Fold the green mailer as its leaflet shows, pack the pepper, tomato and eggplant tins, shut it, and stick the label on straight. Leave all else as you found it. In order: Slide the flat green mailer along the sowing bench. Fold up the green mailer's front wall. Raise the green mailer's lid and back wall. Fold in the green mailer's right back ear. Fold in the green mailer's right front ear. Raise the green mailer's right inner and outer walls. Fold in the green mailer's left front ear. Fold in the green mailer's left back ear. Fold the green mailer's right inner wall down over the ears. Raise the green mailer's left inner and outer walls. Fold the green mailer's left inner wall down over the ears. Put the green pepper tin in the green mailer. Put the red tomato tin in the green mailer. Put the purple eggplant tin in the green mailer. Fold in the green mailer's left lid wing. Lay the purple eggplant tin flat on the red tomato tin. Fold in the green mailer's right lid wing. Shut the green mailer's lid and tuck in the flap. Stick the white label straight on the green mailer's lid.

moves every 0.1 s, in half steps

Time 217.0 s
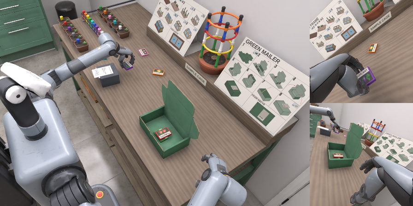C549 R551715352479596520524486596078t517499624i528594625m506594625r487540566e494694261 L461731533500600499420500441042t516484624i526425625m506425625r486457557e372704466

L501496496499502498500t503476495
L505478471499506498500t503475495
L510462444500510500500t503474494
L515468421501512502500t503473494i499514497m500513496
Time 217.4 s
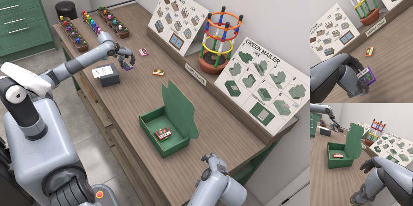C549 R551715352479596519524486596078t517499624i528594625m506594625r487540566e494694261 L462726525501600500417500445042t516484624i526425625m506425625r486457557e370704466

L518484405500514500500
L520496398500516500500t503472493i499515497
L518498399498518501500
L518498399498518501500
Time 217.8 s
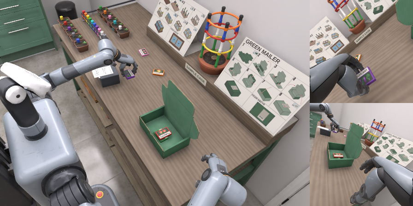C549 R551715352479596519524486596078t517499624i528594625m506594625r487540566e494694261 L466725503500600500410500456042t516484623i526425625m506425624r486457557e366706463

L520496398500516500500
L520496398500516500500
L520496398498516501500
L521498400498516501500
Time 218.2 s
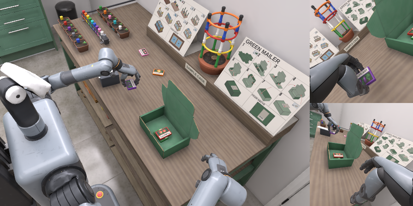C549 R551715352479596520524486596078t517499624i528594625m506594625r487540566e494694261 L471724480500600500406500466042t516484623i526425625m506425624r486457557e365709461

L521496400498518501500
L520496398498518501500
L520496398500516500500
L520498398500516500500
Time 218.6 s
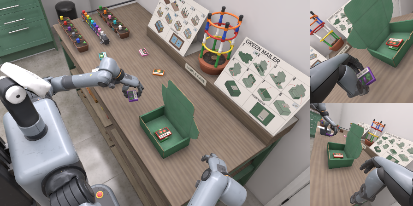C549 R551715352479596520524486596078t517499624i528594625m506594625r487540566e494694261 L475724458500600500402500478042t516484623i526425625m506425624r486457557e368710461

L523498399500514500500
L529498399t503473494
L537498403498500501500
L547500408498490501500
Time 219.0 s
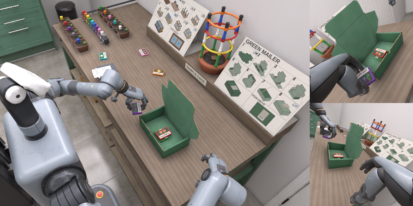C549 R551715352479596519524486596078t517499624i528594625m506594625r487540566e494694261 L482723437500600499402500481042t516484623i526425625m506425624r486457557e379713462

L555502412500478500500
L562504416500472500500
L566504421500468500500
L574506439500470500500
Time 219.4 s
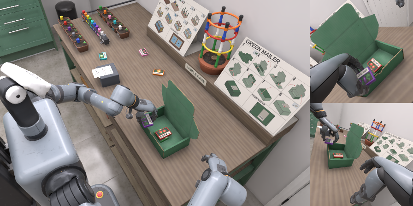C549 R551715352479596519524486596078t517499624i528594625m506594625r487540566e494694261 L495724419500600499408500461042t516484623i526425625m506425624r486457557e404716458

L581510460499474498500
L582522481499482498500t503474494i499514497m500512496
L573534496500488500500
L546552504500492500500
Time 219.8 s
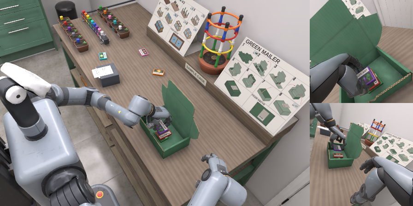C549 R551715352479596519524486596078t517499624i528594625m506594625r487540566e494694261 L512730416500600500414500449042t516484623i526425625m506425624r486457556e421716450

L520566504
L504564505
L499548504
L499528503
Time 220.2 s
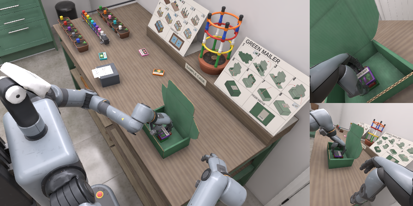C549 R551715352479596520524486596078t517499624i528594625m506594625r487540566e494694261 L513742416500600500414500448042t516484623i526425625m506425624r486457557e418719449

L500508500499500498500
hold
L498504501t503472494i499514497
Rt500502500i500499500m500497500 Lt502479496i499511498m500509497
Rt500507500i499494500m500492500 L501502502t501493499i500504499m500503499
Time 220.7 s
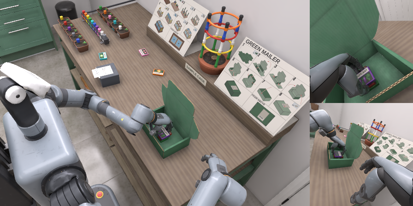C549 R551715352479596520524486596075t517501624i528593625m506592625r487540566e494694261 L513742416501600499414501448042t516484623i526425625m506425624r486457556e417720449

Rt500511500i499490500m500490500 L506492504t500501500i500499500m500499500
Rt500505500m500495500 L506460504501498502500t500501500m500499500
Rt500503500i500497500m500496500 L496428501t500501500i500498500m500498500e524478509
Ri500501500 L469424496500504500500t500501500i500498500m500498500
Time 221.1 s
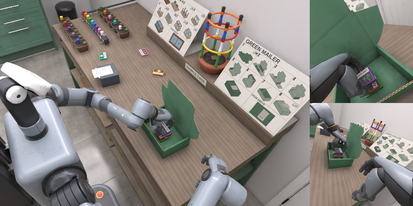C549 R552715352479596520524486596059t517508624i527584625m506584625r487540566e494694261 L513732417501600500415501448047t516487623i526423625m506423624r486457556e421717449

Rt501511500i500497500m500494499r500500499 L439440495498510501500t500505500i501494500m500495500r500501502
Rt500502500i500498500m500499500r500500501 L418460509495514497500t500509500i501490500m500490500r500501505
Rt500508499i500495499m500496499r500500499 L408476529490516495500t501512500i501486500m500485500r500501505
Rt499497499i500500499m500502500r500500501 L416486558482514491500t501514500i501486500m500483500r500501506
